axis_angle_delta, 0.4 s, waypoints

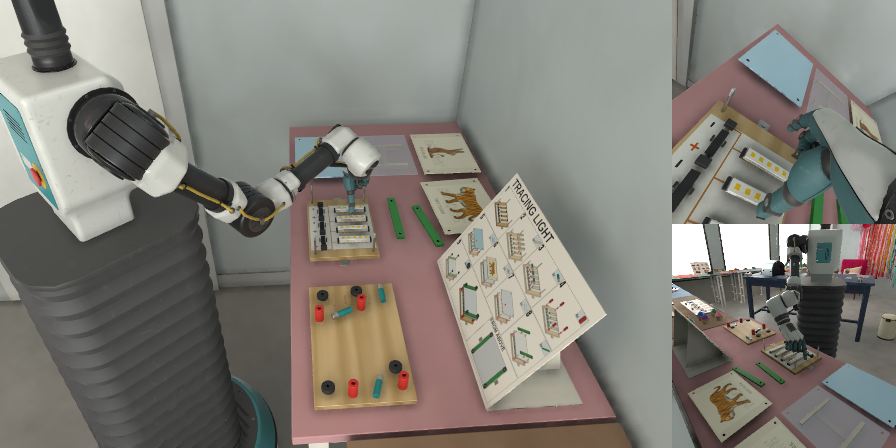R 593 -115 61, 1 2 -100, 65 76 3, 71, tips 15 -12 123, 15 105 123, 6 44 74, -10 40 66, -21 39 60. Base. Camera -260 -933 906, 55 56 -62, 72 -70 1

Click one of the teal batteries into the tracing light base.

position: -1.8 -2.1 1.1; rotation: 0.27 0.43 0.86 0.6; gripper: 4.5; thumb: 0.0 1.7 -0.2; index: 0.0 -1.9 -0.4; middle: 0.0 0.0 0.1; little: 0.0 0.0 -0.2
base: 0.0 0.0 0.0
